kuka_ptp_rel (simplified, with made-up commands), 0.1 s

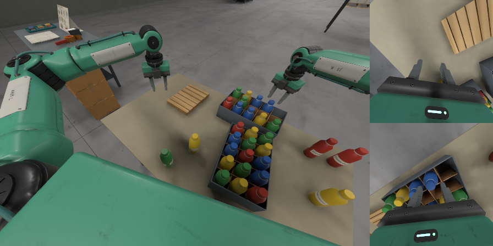R joints 102 30 -113 64 -73 80 -107, 750 -268 163, -1 0 -100, -68 -73 0, 48. L joints 93 55 -84 104 94 -97 77, 577 300 220, 0 0 -100, 47 -88 0, 48. Torso joints 584. Base. Head 18 51. Camera 129 24 588, 59 19 -78, 31 -95 0

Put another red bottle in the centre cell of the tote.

R: PTP_REL {A1 1.15, A2 2.73, A3 -0.08, A4 3.08, A5 -0.45, A6 0.40, A7 0.33}
L: PTP_REL {A1 -0.01, A2 0.00, A3 -0.01, A4 -0.05, A5 0.00, A6 0.01, A7 -0.05}
